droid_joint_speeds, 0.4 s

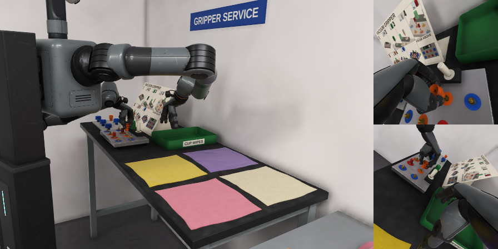R joints 66 80 -83 106 -61 39 132, 488 -136 147, -1 1 -100, 34 94 1, 96, tips 17 -13 122, 29 106 123, 6 107 125, -18 107 121. L joints 3 26 -39 130 -11 -94 59, 459 134 93, 3 0 -100, -97 -26 -3, 18, tips 17 -30 123, 25 -65 125, 6 -65 124, -14 -43 56. Torso joints 719. Base. Camera -471 -973 452, 77 59 -24, 62 -79 4

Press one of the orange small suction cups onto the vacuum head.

[0.00, 0.00, 0.00, 0.00, 0.00, 0.00, 0.00, 0.00, 0.000, 0.000, 0.000, 0.000, 0.000, 0.000, 0.000, 0.000, 0.000, 0.000, 0.000, 0.000, -0.06, 0.03, -0.02, -0.02, -0.07, 0.11, 0.04, 0.97, 0.000, 0.000, 0.000, 0.000, 0.000, 0.000, 0.000, 0.000, 0.000, 0.000, 0.000, 0.000, 0.000, 0.000, 0.000, 0.000]
